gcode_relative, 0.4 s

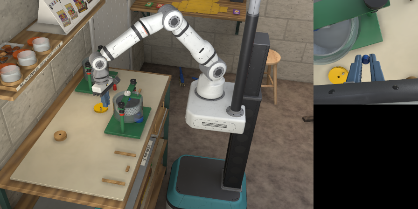R 540 329 157, -10 3 -99, 25 97 1, 14. Base. Camera 85 1625 1166, 13 -79 -60, -99 -17 1

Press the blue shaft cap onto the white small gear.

G91 G1 X-51.1 Y-31.1 Z53.3 A0.3 B-0.2 C-27.4 S7.2
